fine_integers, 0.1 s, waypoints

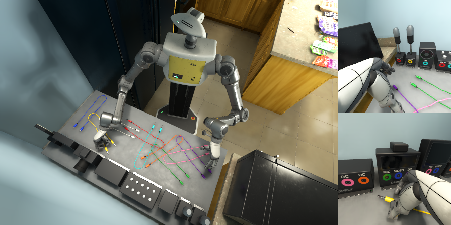R 605 -479 28, 37 34 -86, 68 -73 0, 10, tips 17 32 122, 18 69 124, 7 47 80, -11 43 71. L 580 218 193, 16 -34 -93, -91 -42 0, 104, tips 9 10 133, 25 -112 135, 6 -113 135, -11 -113 131. Base. Camera 864 7 1229, -47 -6 -88, -19 98 4
60486,-47857,2758,-26635,-10493,-7216,1008,1660,3180,12209,1789,6925,12397,654,4691,8001,-1100,4322,7104,57999,21819,19295,24429,-15572,4729,10370,875,1001,13306,2488,-11240,13487,646,-11266,13529,-1137,-11321,13131,0,0,0

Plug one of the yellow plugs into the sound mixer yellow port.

61030,-47329,1500,-26399,-10798,-7032,1100,1632,3116,12218,1744,6940,12399,662,4688,8085,-1102,4322,7095,57956,21796,19296,24417,-15569,4751,10370,877,990,13309,2492,-11247,13485,646,-11255,13532,-1139,-11316,13132,-5,-3,2
